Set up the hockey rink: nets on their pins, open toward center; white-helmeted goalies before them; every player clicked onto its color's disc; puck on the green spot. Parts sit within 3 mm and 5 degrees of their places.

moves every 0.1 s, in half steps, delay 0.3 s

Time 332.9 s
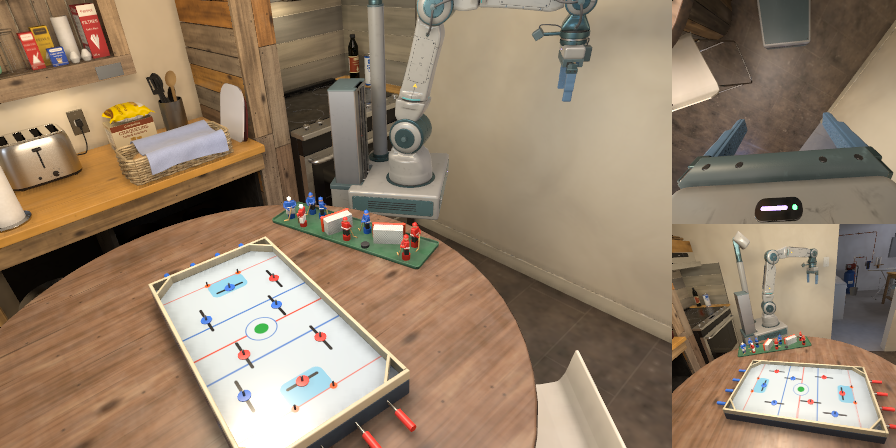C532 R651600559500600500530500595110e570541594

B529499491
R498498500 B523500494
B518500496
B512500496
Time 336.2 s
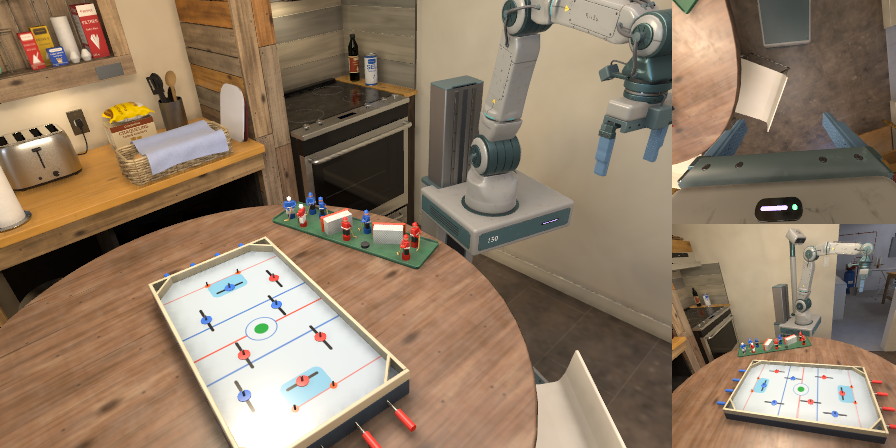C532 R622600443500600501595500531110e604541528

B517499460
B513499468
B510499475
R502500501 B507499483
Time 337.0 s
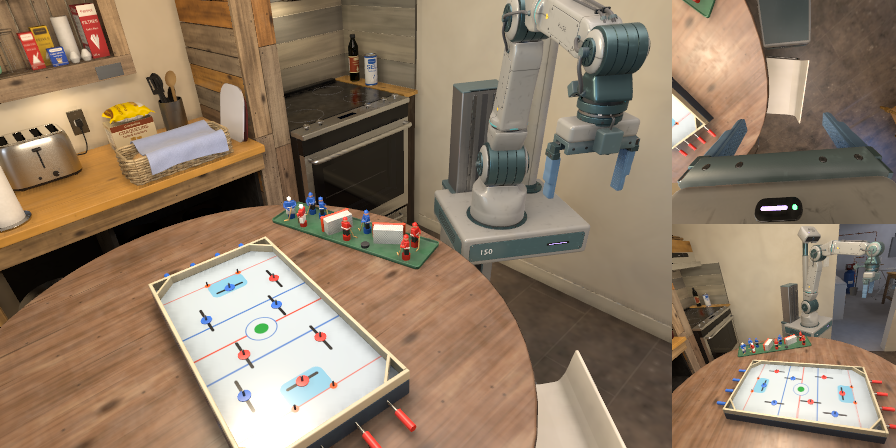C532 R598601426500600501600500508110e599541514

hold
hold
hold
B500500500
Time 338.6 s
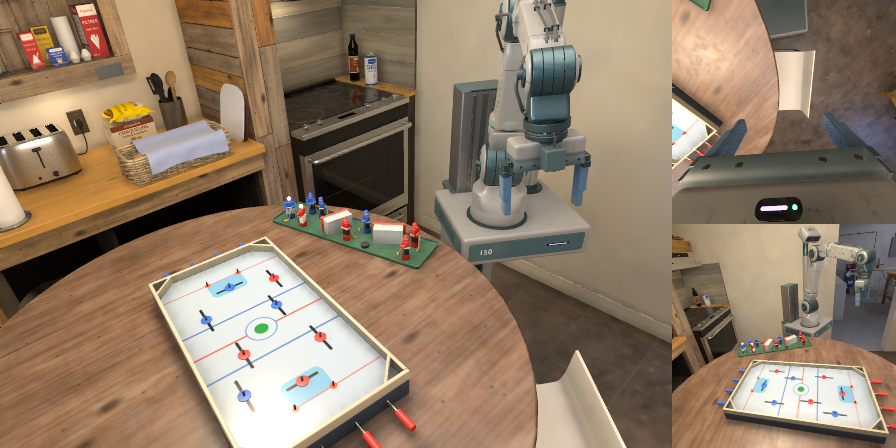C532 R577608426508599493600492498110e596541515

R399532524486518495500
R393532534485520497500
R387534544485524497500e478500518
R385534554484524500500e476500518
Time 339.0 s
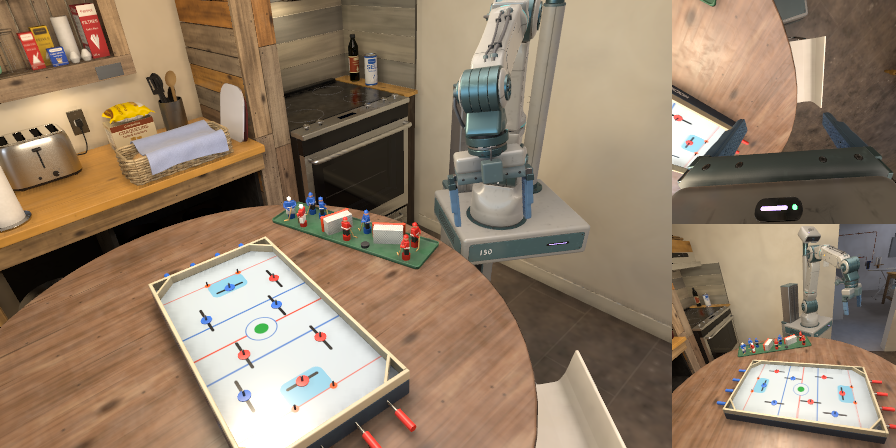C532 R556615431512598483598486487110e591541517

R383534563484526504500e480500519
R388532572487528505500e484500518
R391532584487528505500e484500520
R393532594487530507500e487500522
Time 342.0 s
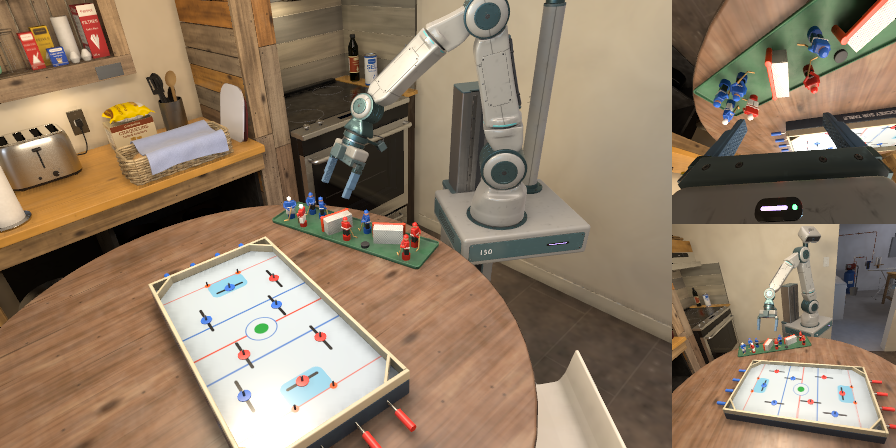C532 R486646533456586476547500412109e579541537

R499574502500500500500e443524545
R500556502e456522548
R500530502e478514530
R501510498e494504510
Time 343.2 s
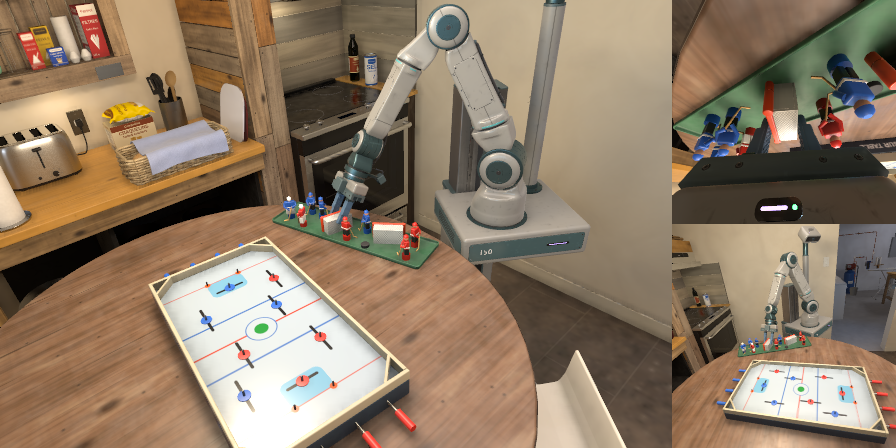C532 R485671534456587477546500411035e562548548

R501464498
R500424492
R502398473
R501390452
R498406422500498500500
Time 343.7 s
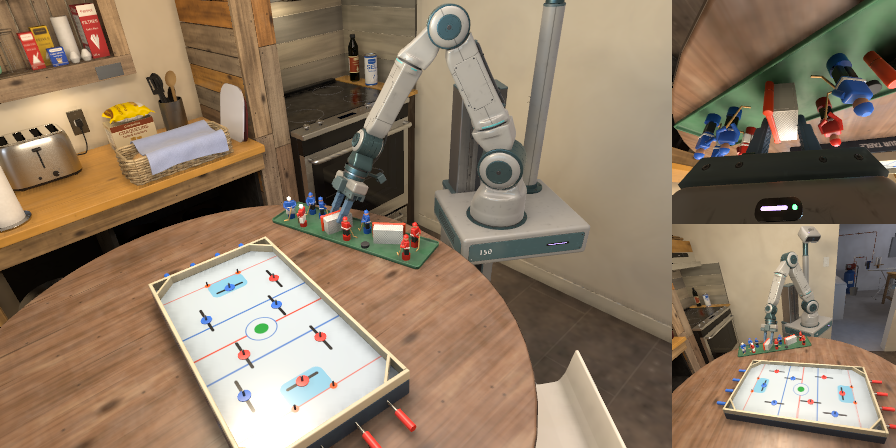C532 R485663533455586477547500411035e568545542

R497432394
R495464376500498500500
R493488368
R495502366498498500500
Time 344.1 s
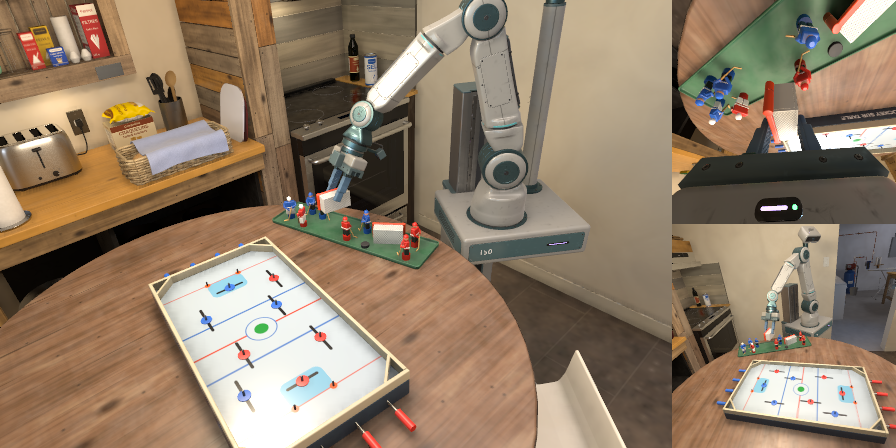C532 R485644520456587477548501412035e582540533

R496508363
R496510363498498499500
R495510366500496498500
R495508366
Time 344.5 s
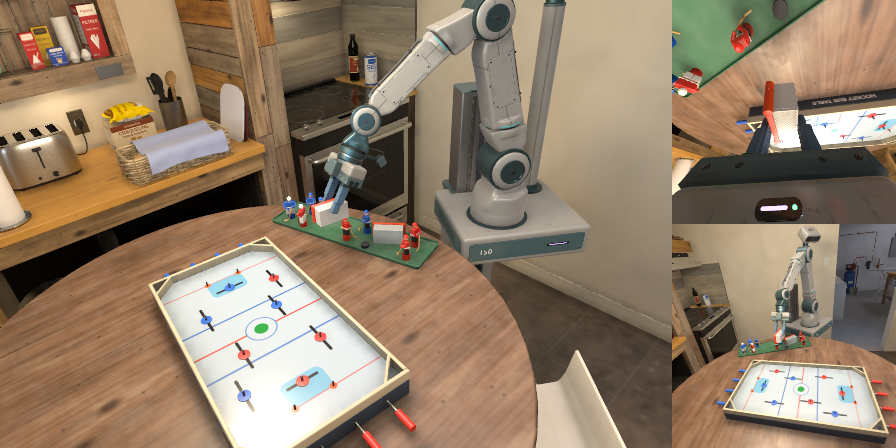C532 R483642492456587476549501413035e578542526

R496508365498498500500
R496510365498498500500
R495510368
R495508368500496500500e472538426
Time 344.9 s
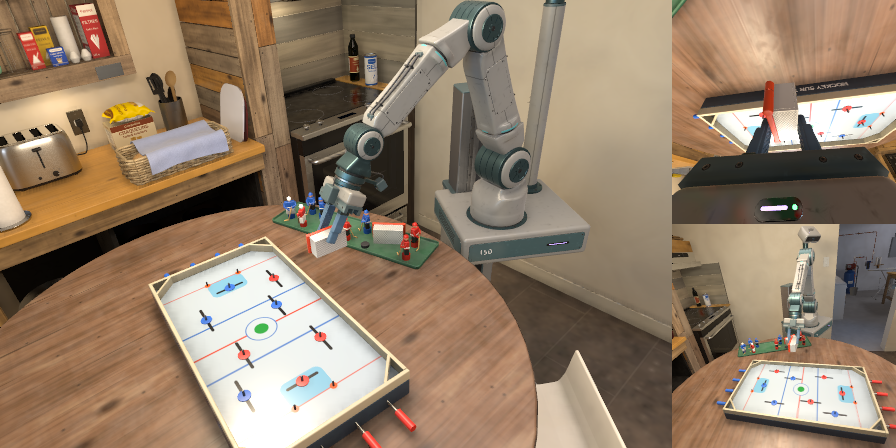C532 R481644458457587475551500414035e570546512

R496508365e472544426
R496508365498498500500
R496510365498498500500
R495510368499496502500
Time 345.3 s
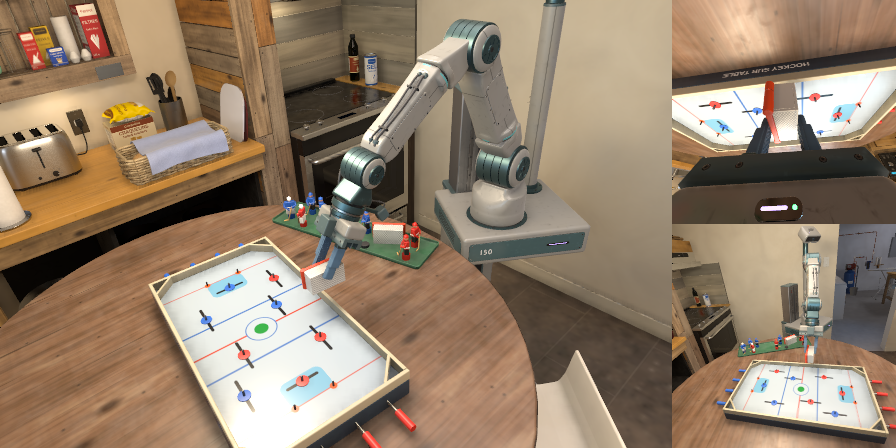C532 R480646433458587475553501415035e563555496

R495512368
R494516372500496500500
R496522380
R495532411498498500500
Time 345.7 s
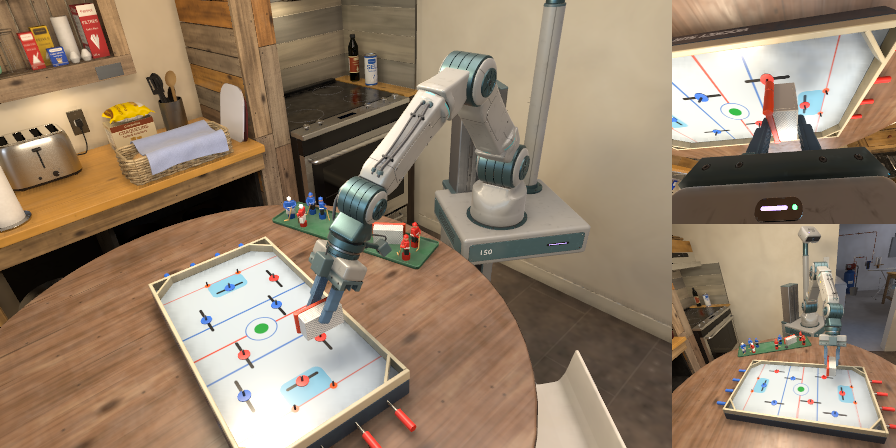C532 R478648403458587474554501416035e559569477

R497538443
R498524474
R498508492
hold
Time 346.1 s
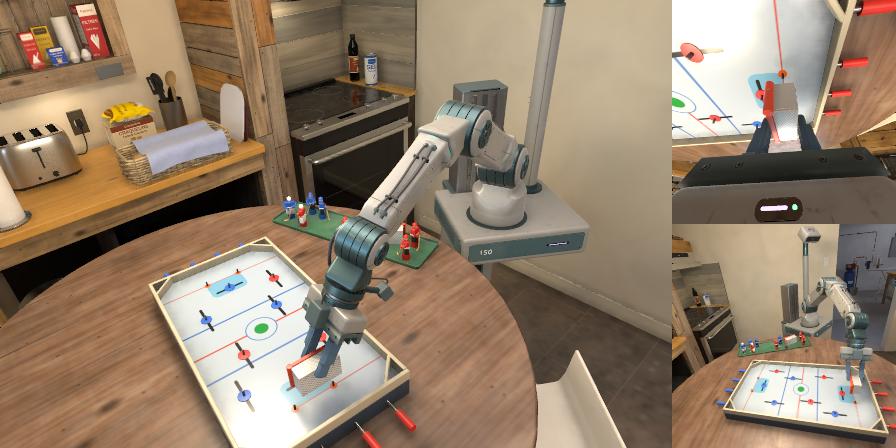C532 R477655381459587473556501417035e554587464

hold
hold
hold
R502500500
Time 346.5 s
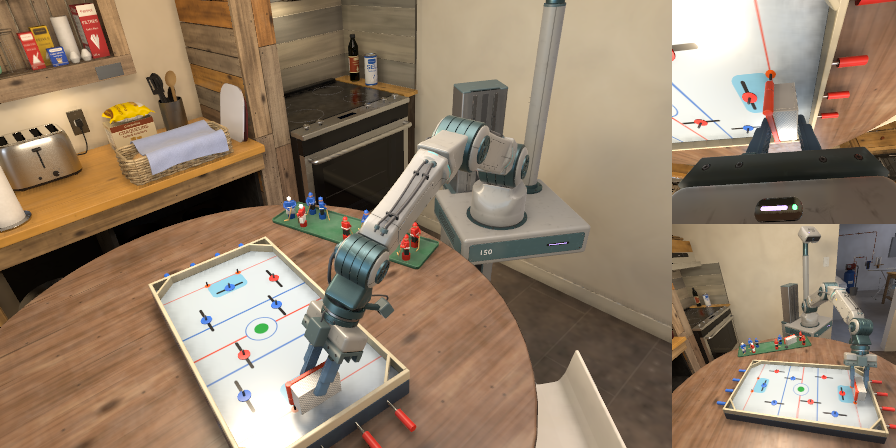C532 R477657379459587473556500417035e554588463

R504502499500498500500
R504506499
R502508500
R500512500
R500512500
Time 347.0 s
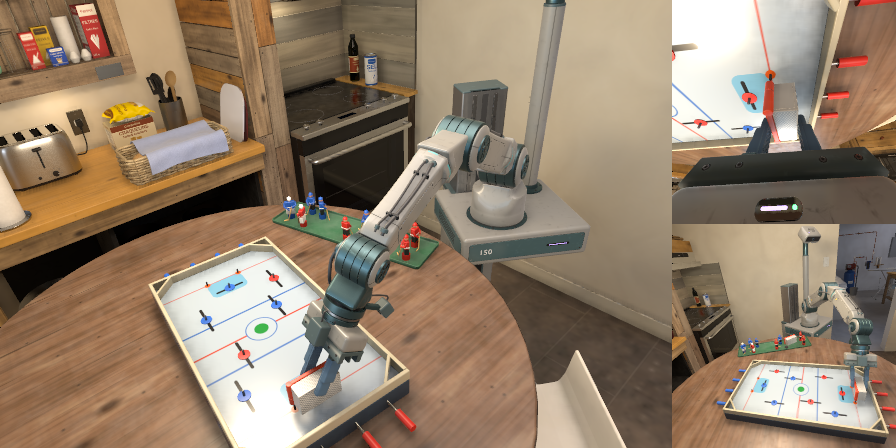C532 R477657378459587472556500417035e554588463

R500510502
R500510502
R500510500
R500512500
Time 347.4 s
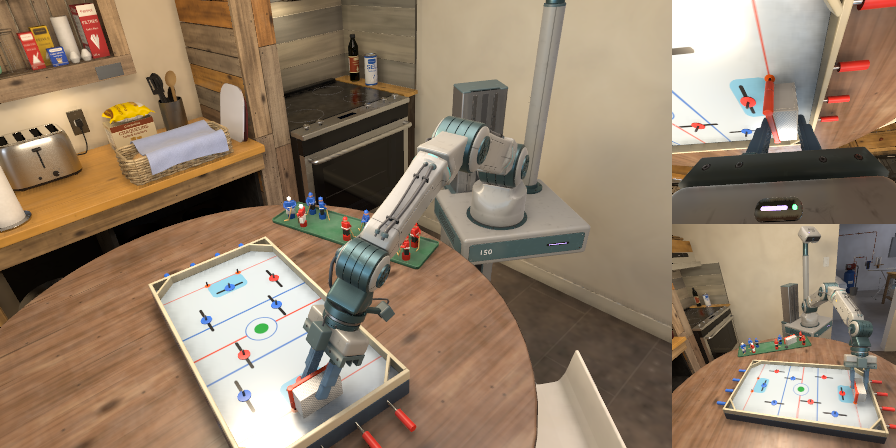C532 R478660378459587472556500417035e554589463

R500512500
R500512500
R500518500
R500522500
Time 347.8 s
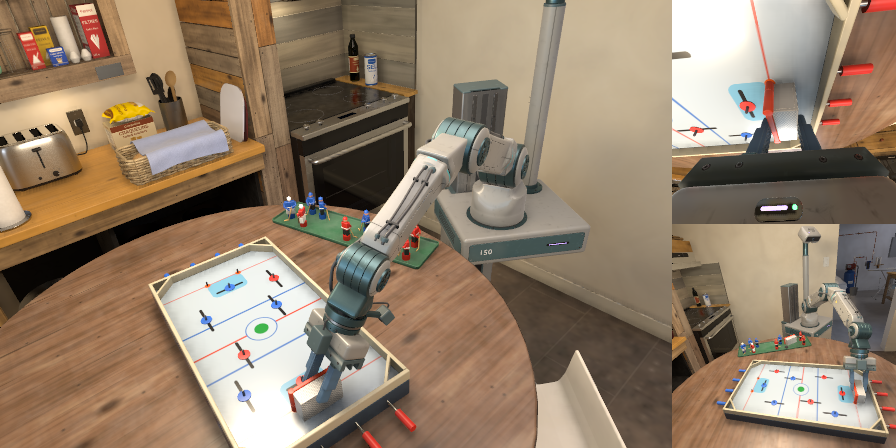C532 R478662379458586472556500417035e554589463

R500502500
hold
hold
hold
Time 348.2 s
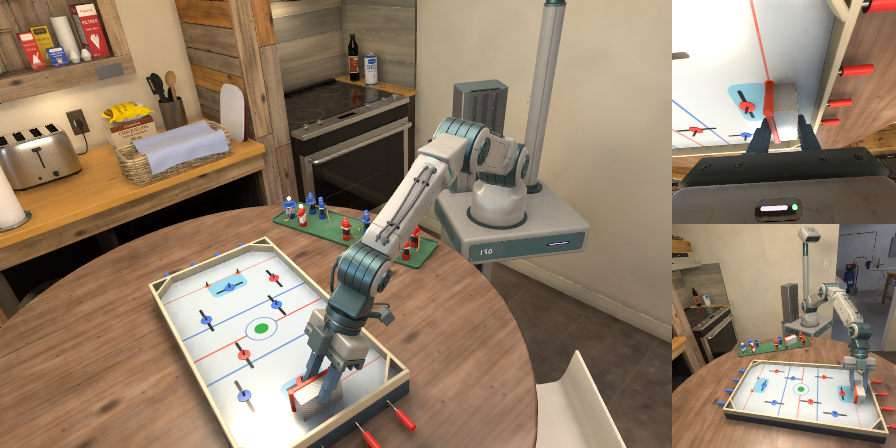C532 R478662379458586471557500418035e554589463

hold
hold
R500502500502500500518
hold
hold
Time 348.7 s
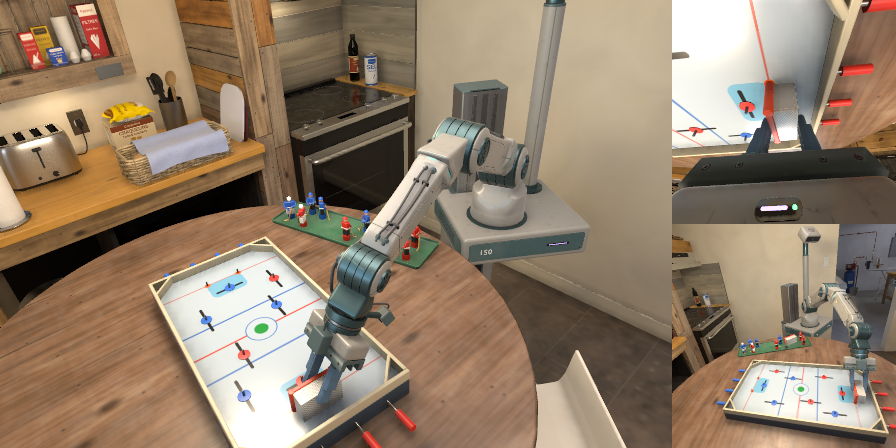C532 R478662378458586472556500417035e554589463

hold
R503490503
R504464509500496500500
R508442525500486500500
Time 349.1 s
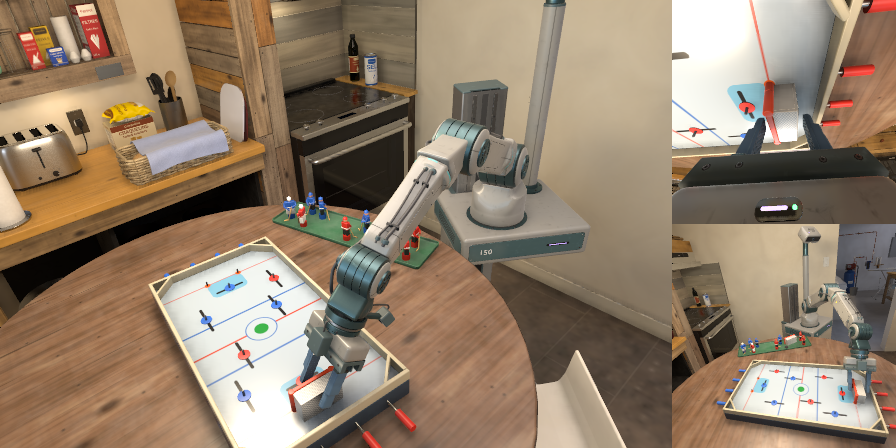C532 R478662378459587473556501417053e554590463

R518446566500468498500
R530464600501452498500
R538478616501442498500
R540490616502440500500
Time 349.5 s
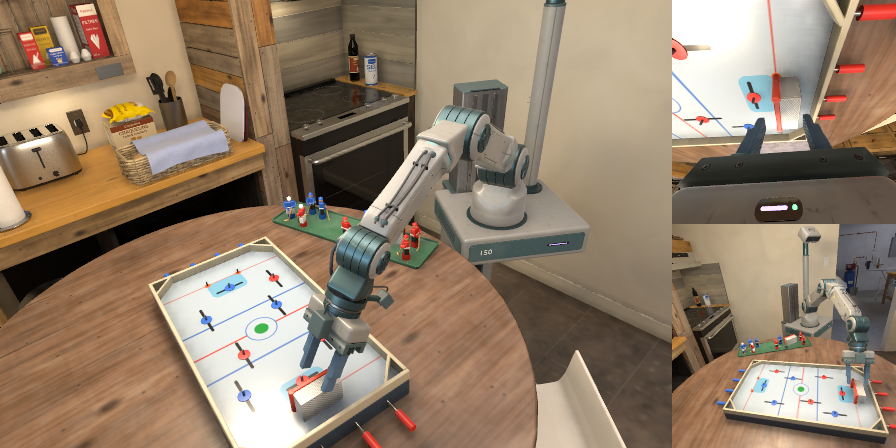C532 R480653385463587468566501425053e554578471

R538498616502440500500
R539502618503440497500
R539502620503440497500
R539502618504440499500
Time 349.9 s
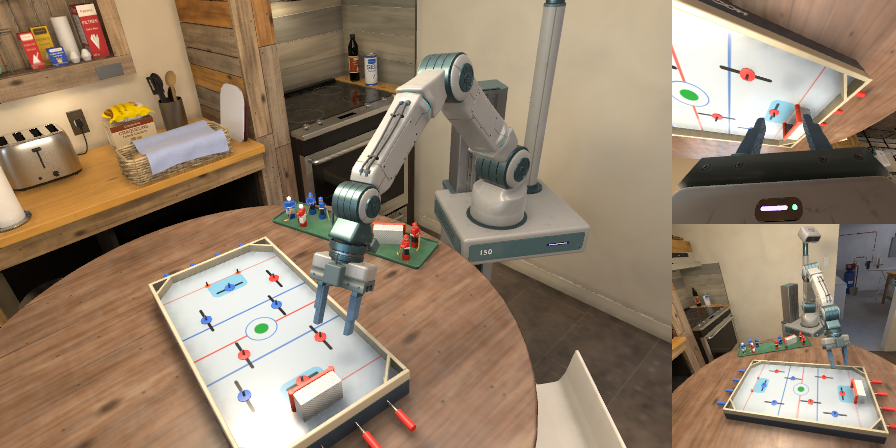C532 R489650413482588455594501465053e550561499

R539500618502438500500e482490607
R539502620501438498500e487494602
R538502623503440497500e497496589
R539502620504440499500e504496577
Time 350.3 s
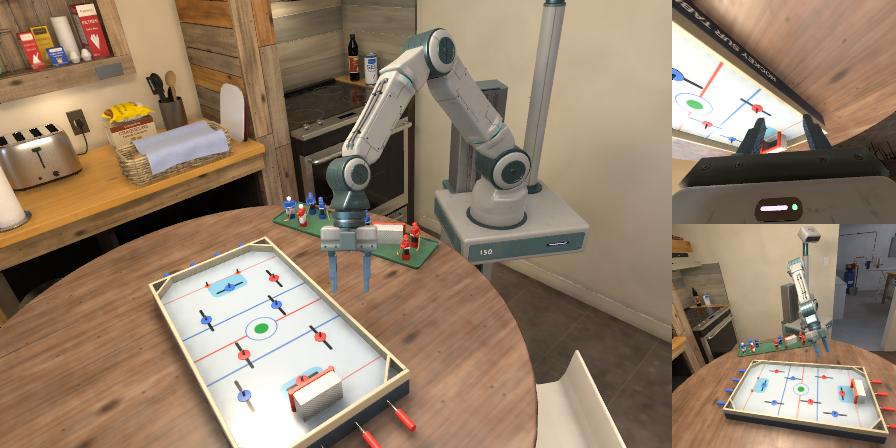C532 R497650435500589454600501503053e546556523

R539502620504440499500e509496570
R537502621502440500500
R536502623502440500500
R536502623504440499500
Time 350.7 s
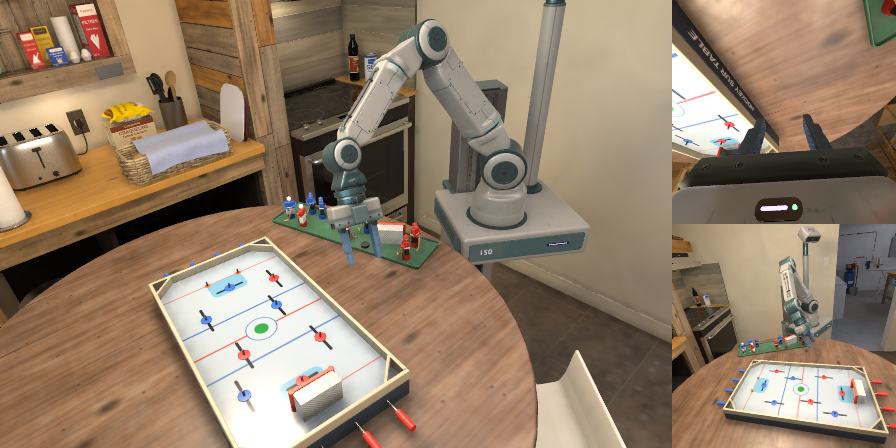C532 R506651461520589460589501546053e548555540

R538502623504440501500
R537504621502440501500
R535508619502440500500
R531514612502444500500e520500539
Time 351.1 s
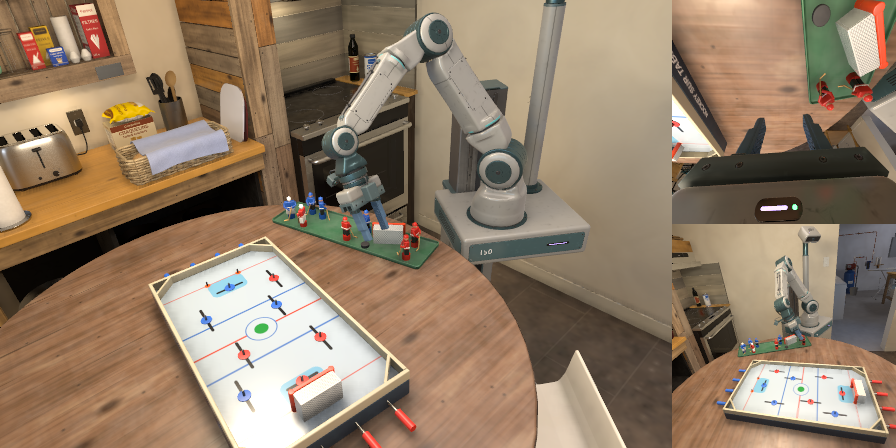C532 R514651487534590474560500580053e553553551

R525524587502456500500
R519528561502470500500
R507520531
R500506510500496500500
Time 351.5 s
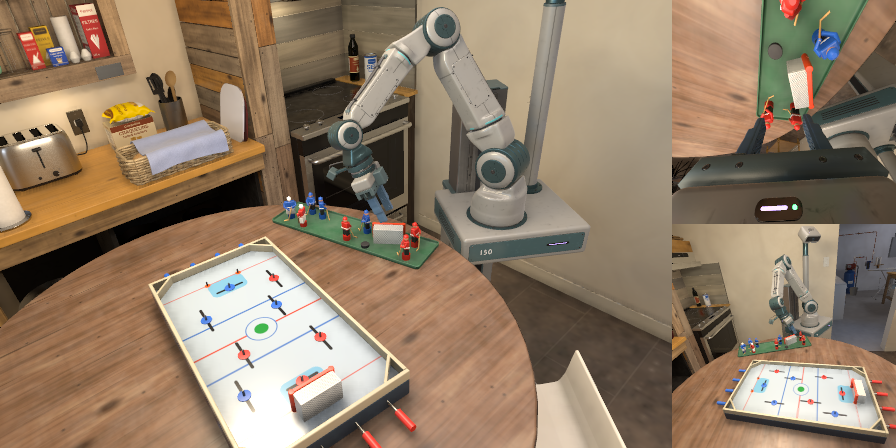C532 R522654510541591489525500597053e558553559

R500500500
hold
hold
R500504500
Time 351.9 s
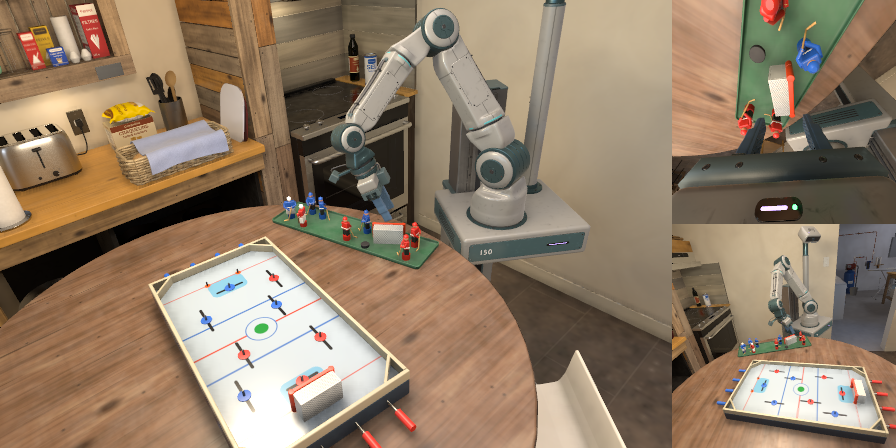C532 R523657514542591492518500598053e558553560

R499528502
R499554502
R499564502
R500558500
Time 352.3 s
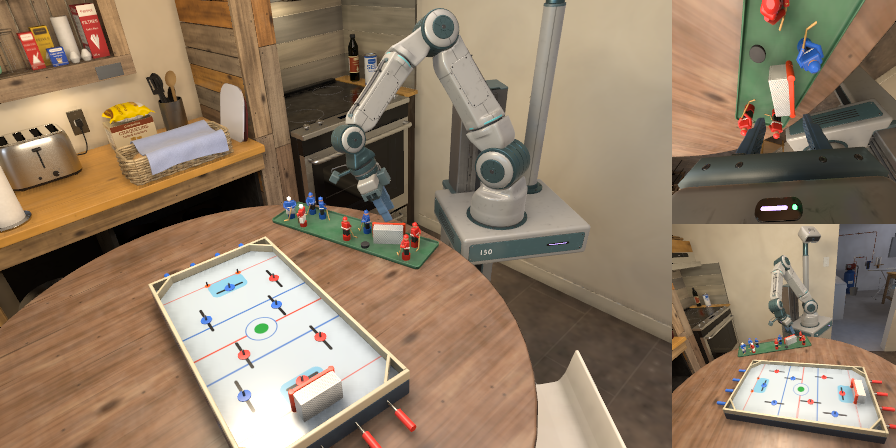C532 R523659514542591492518500598053e556554561

R500534500
hold
R500500500
hold
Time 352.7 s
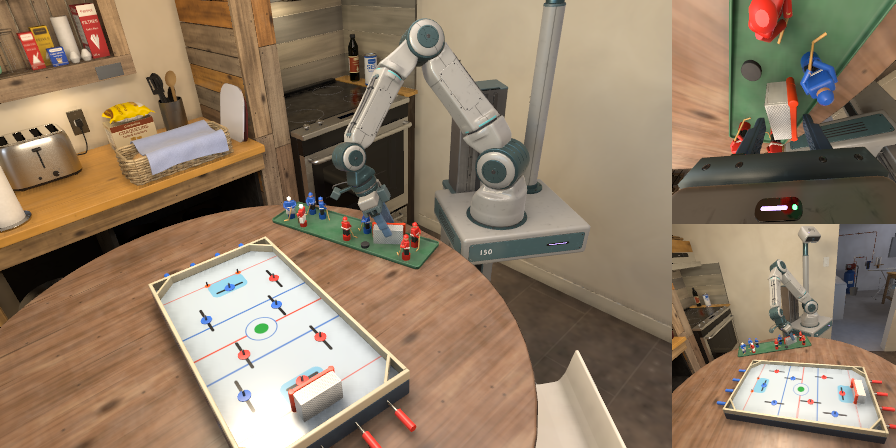C532 R523670514542590492518500598053e549559562

R500500500502500500479
hold
hold
hold
hold
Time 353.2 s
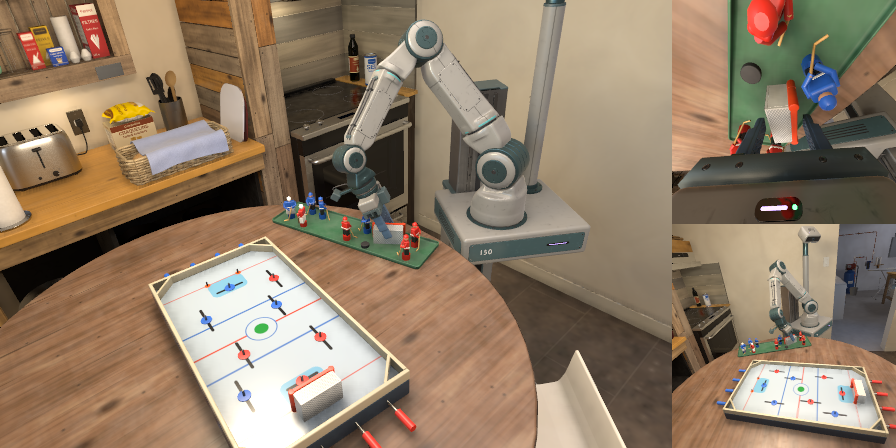C532 R523671514542590493518499598035e548559562

R500500500500500500496
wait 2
R498464499500502502500
R490426494500506502500
R467404483500522500500
R438406474498540499500e519488493
R411426464498556499500e491504496
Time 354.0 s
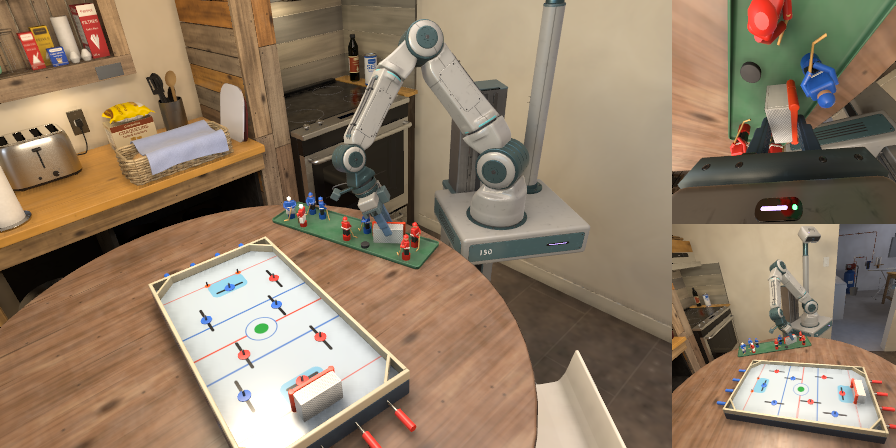C532 R522665514541591493519499598035e554555560

R397452457498566500500e470516493
R390474452500570500500
R386488453500570500500
R384496454498572500500
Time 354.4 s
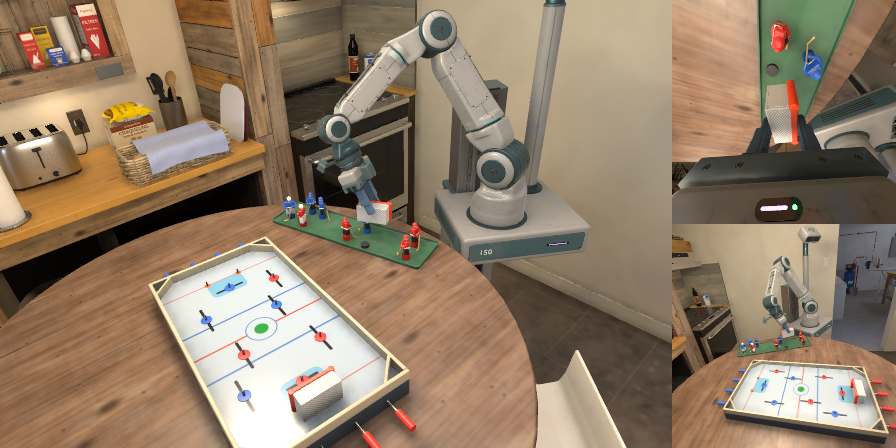C532 R507648508537591479550500587035e553555558

R386496453499572502500
R386496453499572502500
R386498453499572502500
R384498454500574502500
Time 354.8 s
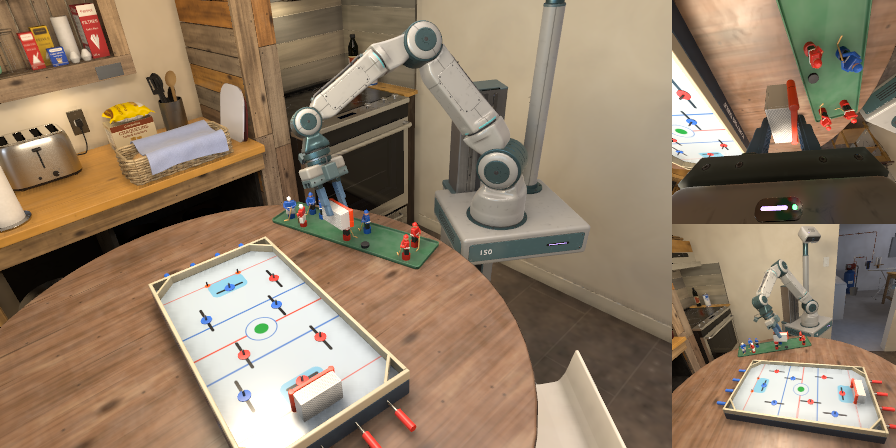C532 R483645499522591464587499549035e543561554

R384498454500574502500
R384498454499572502500
R384498456499572502500
R385502458500572502500
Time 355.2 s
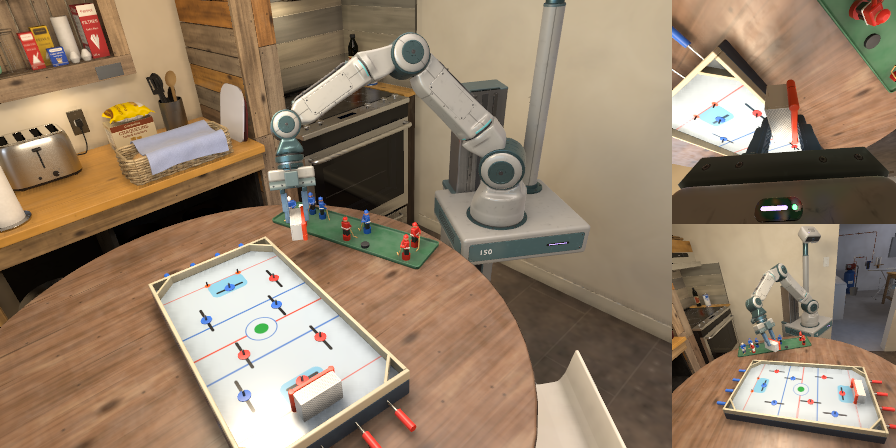C532 R458644489499591458600500498035e535566544

R387508457500572502500
R391520458499568502500
R400534462499562502500
R430550474500544502500
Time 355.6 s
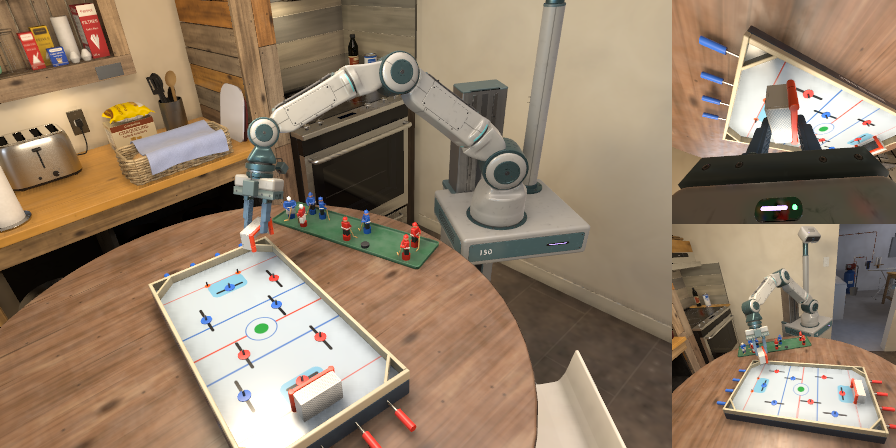C532 R433644480478591465585500447035e526575528

R461558485500526502500
R485538495
R496512499
hold
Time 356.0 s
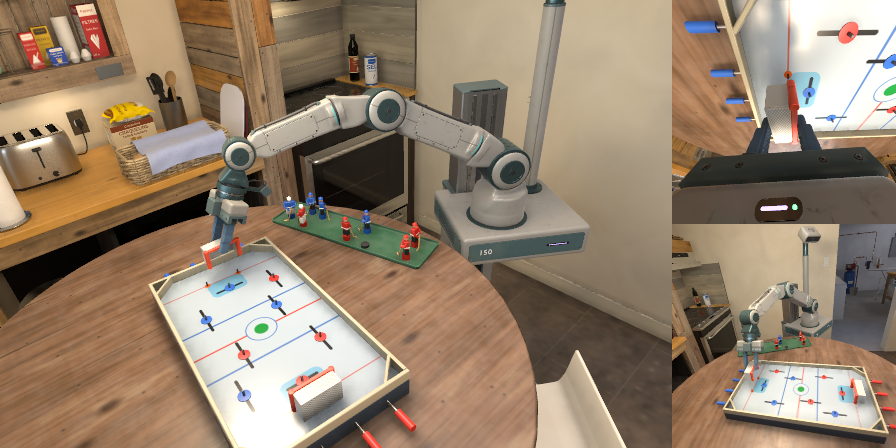C532 R415653473466591476559500419035e518590515

hold
R500502500
R498506500
R498508500500502500500
R500510500
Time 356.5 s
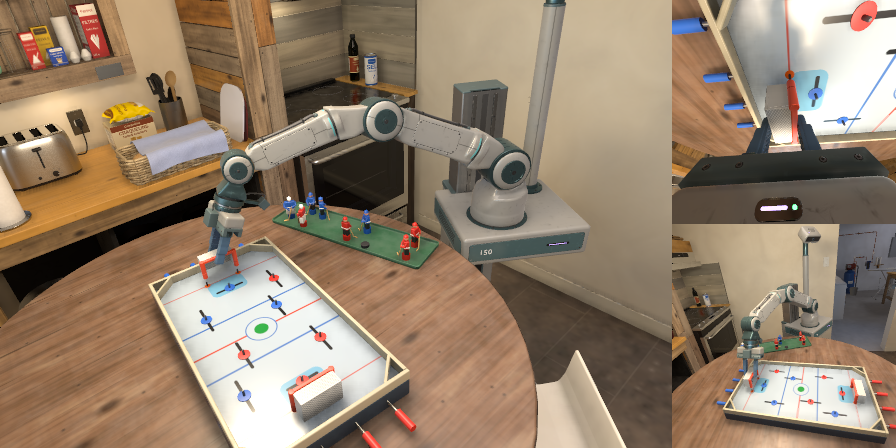C532 R414656473464590476556501417035e517591515

R502510500
R500510500
R500510500
R500512500
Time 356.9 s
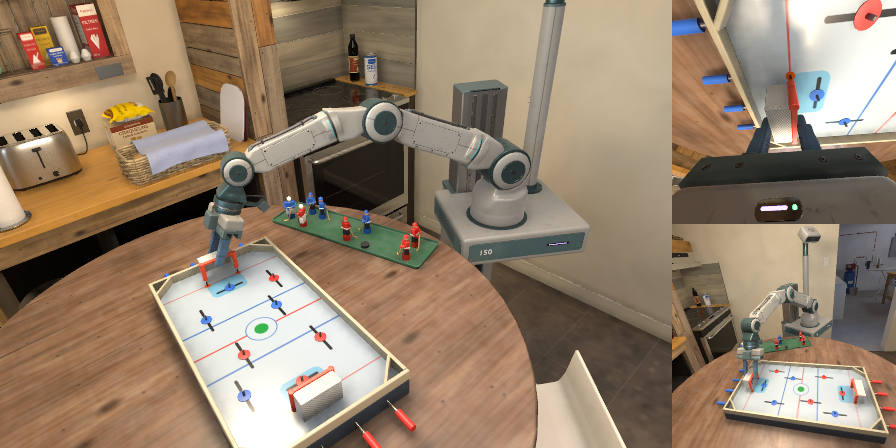C532 R414658473464590477556501417035e517591515

R500512502
R500510500
R500510500
R500512500e496506507
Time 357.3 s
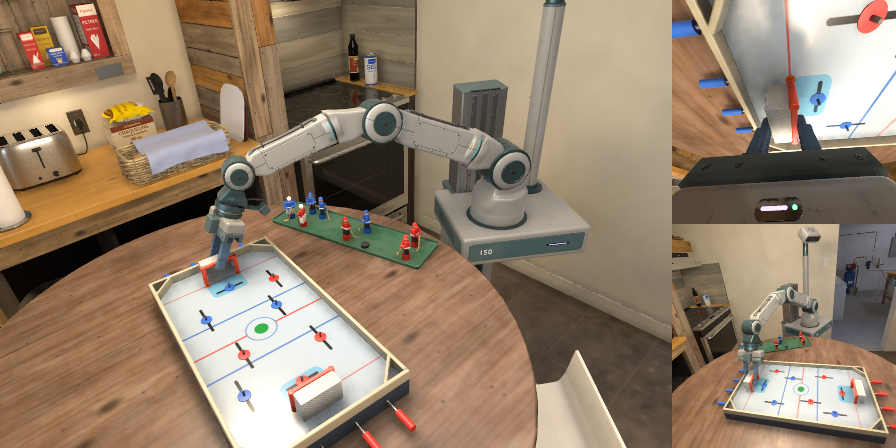C532 R413661473464590477556501417035e517592515

R500514502
R500518502
R500500500
hold
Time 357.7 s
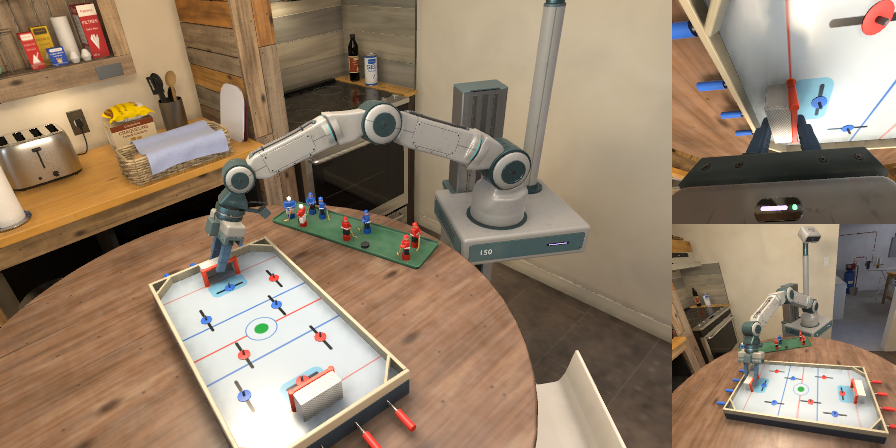C532 R413662473464590477556501417035e516593516

hold
hold
hold
hold
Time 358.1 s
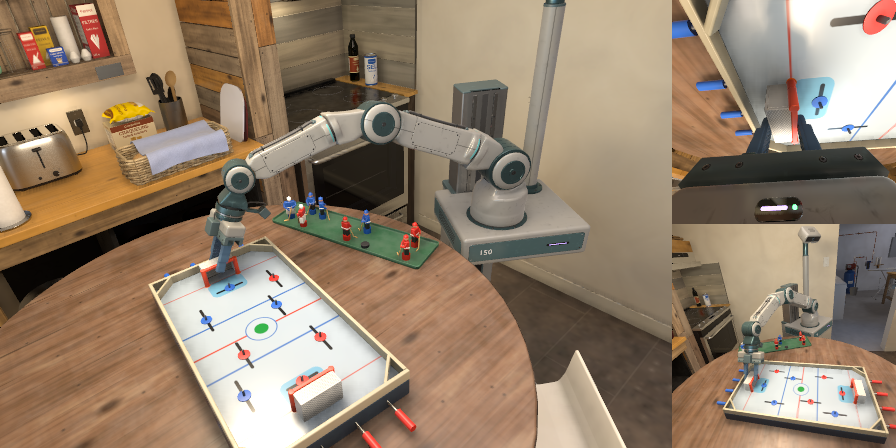C532 R413662473464590476556501417035e516593516

R502500500500500500518
hold
hold
R503478505
R508450515501502498500
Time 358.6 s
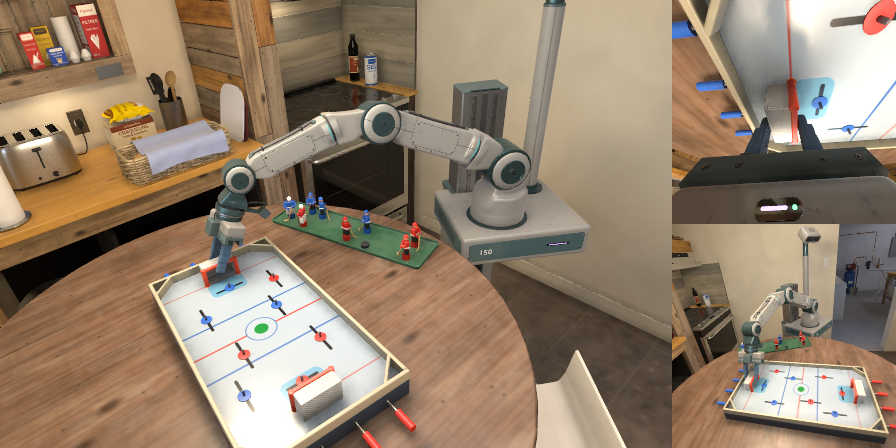C532 R413662473464590476556501417053e516593516

R519442547500508500500
R535456584500514500500
R547474612500516500500
R551488617500518500500
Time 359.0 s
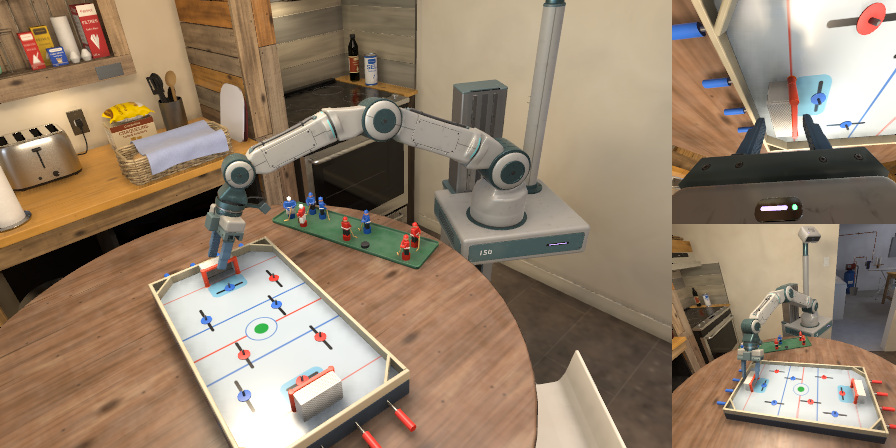C532 R414655475464591477555500416053e519586518

R550496615500518498500
R548500616500518498500
R549502618500518500500
R551502617502518500500
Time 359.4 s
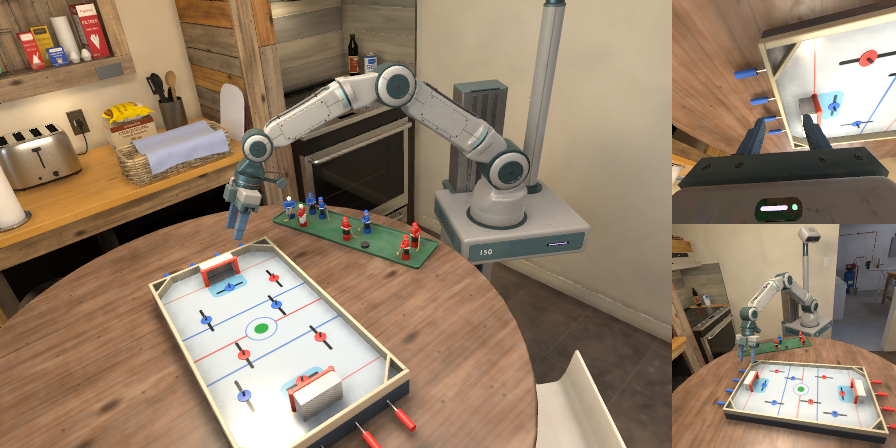C532 R425651499461590482543500410053e531569530

R551502617501518498500
R548504616500518498500
R546508614500518500500
R545512611500518500500e533482543
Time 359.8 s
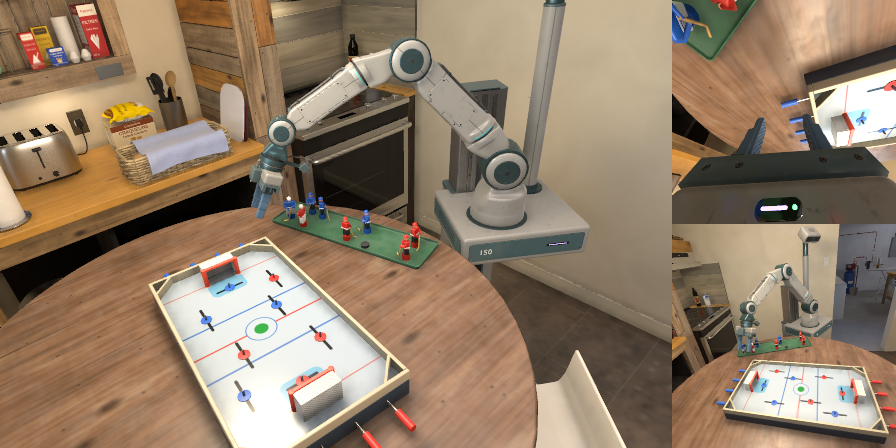C532 R436651524459590487531500405053e541560540

R538520592500514498500
R528530567501510498500
R515524536502506500500
R505510513
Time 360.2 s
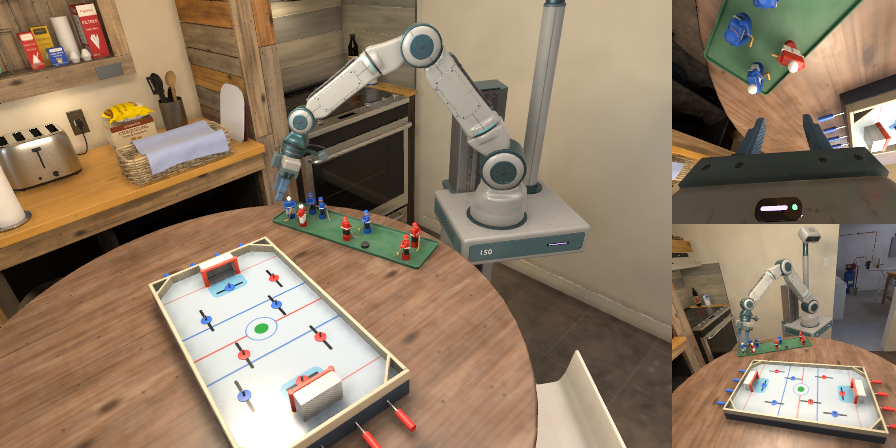C532 R448654551458590493517500401053e548556549

hold
hold
R499520496500500500485
R497538497
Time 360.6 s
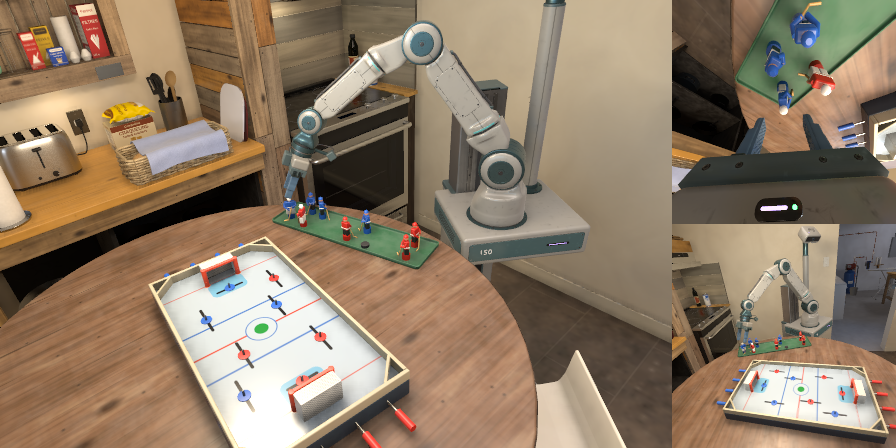C532 R450657555458591494514500401053e548556550

R498544499
R498536499
R502522500
R500508500
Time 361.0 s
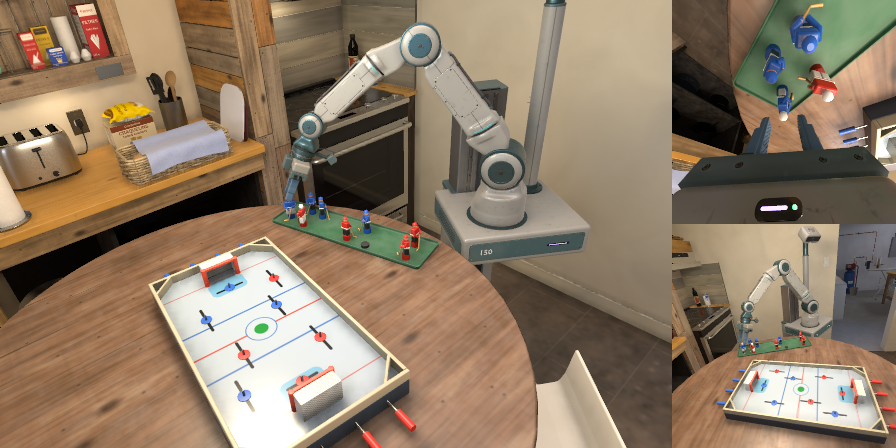C532 R449662555458591494514500401038e545558551

hold
hold
R502498500498500500462
hold
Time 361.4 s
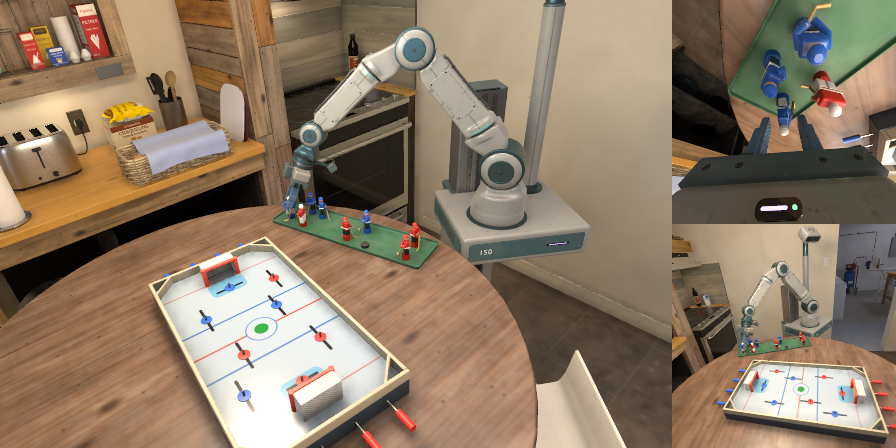C532 R449666555458591494514500401038e544560552

R500500500500500500500
hold
hold
hold
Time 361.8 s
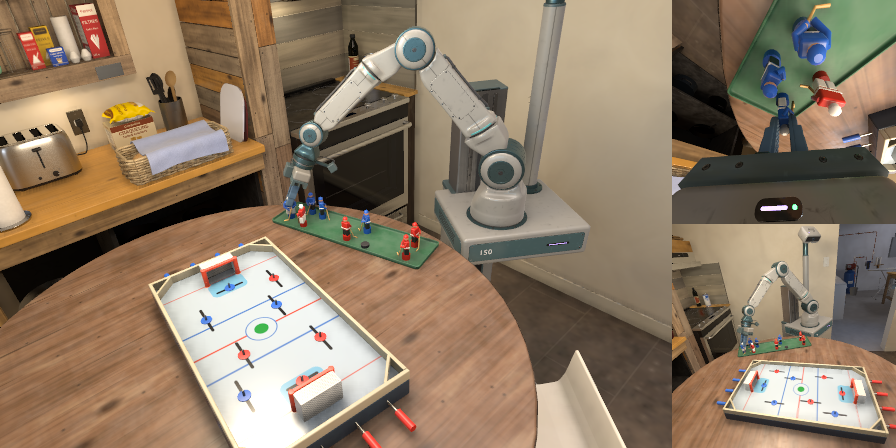C532 R449666555458590494514500401013e544560552

R497470488500498500500
R493440471500496500500
R484432434500490500500
R474442401500486500500
